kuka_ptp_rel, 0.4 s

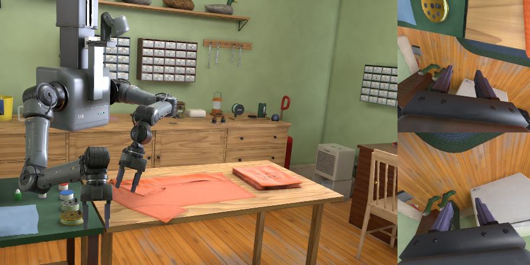R joints 20 25 0 97 35 -104 10, 546 -487 150, 26 -29 -92, 75 66 0, 53. L joints 85 -7 -89 73 -69 1 128, 441 -205 169, -5 -37 -93, 65 69 -31, 52. Torso joints 426. Base. Camera 1309 -1369 692, -43 88 -20, 89 45 7

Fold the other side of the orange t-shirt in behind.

R: PTP_REL {A1 0.00, A2 -0.02, A3 0.02, A4 -0.03, A5 0.01, A6 0.05, A7 -0.02}
L: PTP_REL {A1 -12.33, A2 5.09, A3 17.28, A4 -6.35, A5 4.18, A6 -10.69, A7 -19.42}
